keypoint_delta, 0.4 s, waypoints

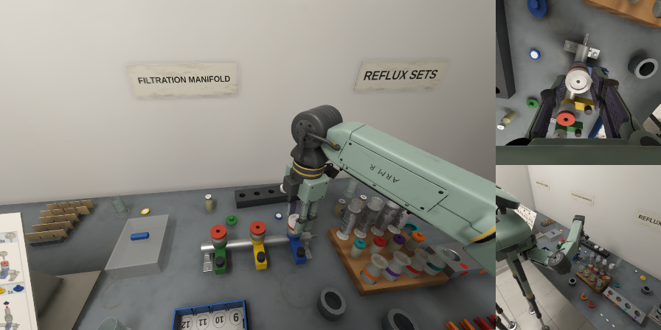R 125 380 328, 0 100 0, 38 0 -93, 40. Base. Camera 1353, 0 55 83, 100 0 0

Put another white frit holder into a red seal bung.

R499496499499500510505500494 B500499500
